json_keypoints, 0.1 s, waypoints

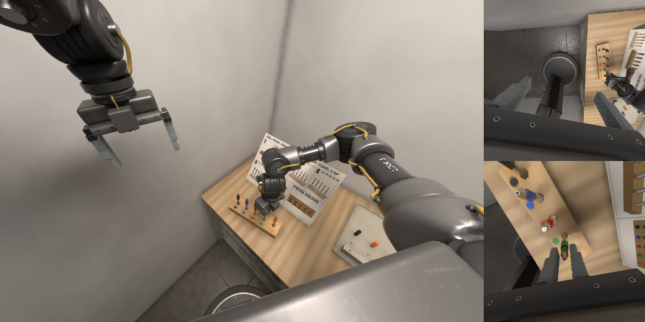R 424 -203 125, 1 0 -100, 39 -92 0, 19. L 430 119 543, -8 -2 -100, 25 -97 0, 110. Base. Camera 128 -20 786, 67 -17 -72, -24 -97 0
{"right": {"points": [423.7, -203.8, 244.8, 416.7, -185.4, 124.8, 432.2, -221.6, 124.9]}, "left": {"points": [440.6, 121.5, 662.1, 446.5, 56.0, 542.4, 414.4, 182.0, 542.6]}, "base": [0.0, 0.0, 0.000]}

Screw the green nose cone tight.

{"right": {"points": [424.3, -204.3, 244.8, 407.0, -194.7, 124.8, 442.2, -212.5, 124.8]}, "left": {"points": [440.8, 121.2, 661.9, 446.8, 55.8, 542.3, 414.6, 181.7, 542.4]}, "base": [0.0, -0.1, 0.000]}
